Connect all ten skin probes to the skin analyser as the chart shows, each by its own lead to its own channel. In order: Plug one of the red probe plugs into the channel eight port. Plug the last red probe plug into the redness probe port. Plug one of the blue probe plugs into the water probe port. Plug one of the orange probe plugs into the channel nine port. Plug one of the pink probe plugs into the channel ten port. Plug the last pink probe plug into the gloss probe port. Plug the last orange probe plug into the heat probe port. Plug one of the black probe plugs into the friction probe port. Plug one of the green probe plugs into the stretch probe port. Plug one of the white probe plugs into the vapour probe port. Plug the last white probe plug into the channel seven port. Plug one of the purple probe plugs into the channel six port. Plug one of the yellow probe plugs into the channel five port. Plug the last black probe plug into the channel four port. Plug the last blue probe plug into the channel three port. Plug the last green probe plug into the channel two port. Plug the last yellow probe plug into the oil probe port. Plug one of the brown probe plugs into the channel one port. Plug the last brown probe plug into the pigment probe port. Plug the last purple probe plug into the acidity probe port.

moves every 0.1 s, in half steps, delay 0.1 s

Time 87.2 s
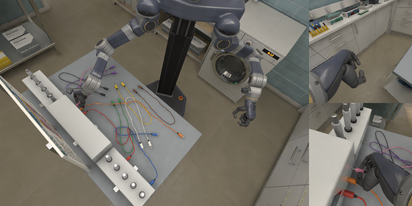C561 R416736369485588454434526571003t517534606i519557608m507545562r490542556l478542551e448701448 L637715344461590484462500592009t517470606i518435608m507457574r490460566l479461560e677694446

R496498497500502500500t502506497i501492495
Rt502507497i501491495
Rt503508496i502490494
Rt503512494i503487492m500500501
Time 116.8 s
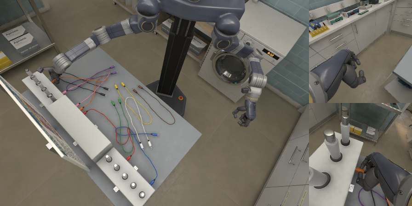C561 R373736407484594470435513575001t516535605i519557607m507545563r490543556l478542551e442695467 L637715344461590484462500592009t517470606i518435608m507457574r490460566l479461560e678694445

R490498489500508500500
R489496488500506500500
R488498486498504501500
R488498486
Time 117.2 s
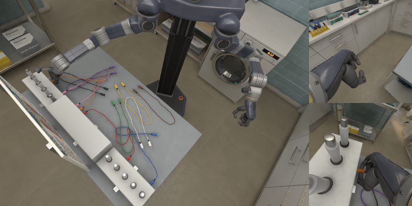C561 R372736406483594470440514579001t514535606i519557608m507545562r490543556l478542551e441694464 L637715344461590484462500592009t517470606i518435608m507457574r490460566l479461560e678694445

Rt507520488
Rt506520488i504480487
R496496493501494502500
R499496498501488502500e498496514
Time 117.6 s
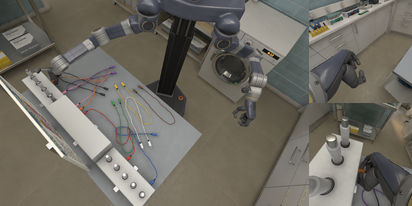C561 R372736406482594470439513578001t514535606i519557608m507545562r490543556l478542551e441693464 L637715344461590484462500592009t517470606i518435608m507457574r490460566l479461560e678694445

R503498501500482500500
R504498504498480501500
R506498504498486501500
hold
